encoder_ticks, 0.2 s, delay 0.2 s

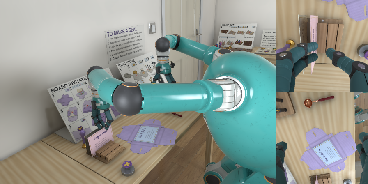R joints 123 56 -65 124 109 -95 -59, 370 -63 190, 0 1 -100, -91 41 0, 126, tips 0 -75 146, 12 74 147, -12 74 147. L joints 114 77 -78 96 100 -89 30, 546 272 132, 0 0 -100, -97 26 0, 14, tips 0 16 145, 12 -15 147, -12 -15 146. Torso joints 367. Base. Camera 65 953 607, 38 -85 -37, -92 -38 -7
3444,2690,1307,3459,3283,971,1379,126,0,-75,146,12,74,147,-12,74,147,3348,2921,1160,3137,3191,1035,2388,14,0,16,145,12,-15,147,-12,-15,146,367,0,0,2048

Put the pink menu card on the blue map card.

3446,2691,1308,3459,3284,971,1379,126,0,-75,146,12,74,147,-12,74,147,3332,2888,1139,3076,3172,1064,2353,14,0,16,145,12,-14,146,-12,-15,146,366,0,0,2048
